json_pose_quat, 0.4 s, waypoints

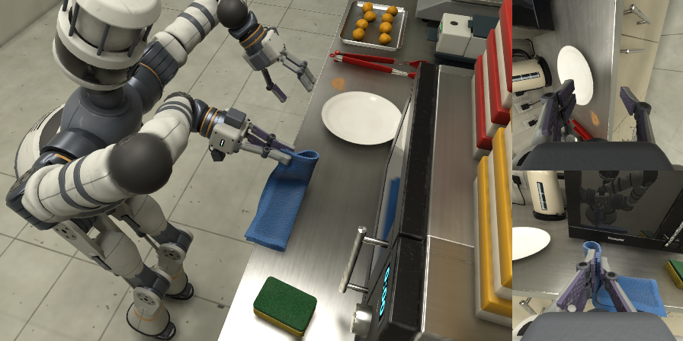R 436 23 93, 96 0 -28, 4 -99 14, 5. L 400 256 81, 66 0 -75, -75 0 -66, 75. Camera 571 -555 711, -21 63 -75, 95 31 0
{"right": {"position": [0.436, 0.023, 0.093], "rotation": [0.043, 0.797, 0.058, 0.600], "gripper": 0.005}, "left": {"position": [0.400, 0.256, 0.081], "rotation": [0.251, -0.659, 0.662, -0.252], "gripper": 0.075}}

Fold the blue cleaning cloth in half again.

{"right": {"position": [0.438, -0.040, 0.099], "rotation": [-0.122, 0.785, -0.170, 0.584], "gripper": 0.001}, "left": {"position": [0.400, 0.256, 0.083], "rotation": [0.251, -0.659, 0.662, -0.253]}}
